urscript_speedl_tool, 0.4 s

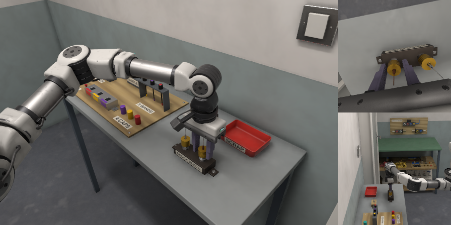R 69 506 529, -1 100 -1, -72 0 70, 37. Base. Camera 566, -3 57 82, 100 5 0

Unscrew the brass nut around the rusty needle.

speedl(in_tool([-0.001, 0.001, -0.001, -0.01, 0.01, 2.09]), a=5)
rq_move(170)
set_base([0.000, 0.000, 0.000])
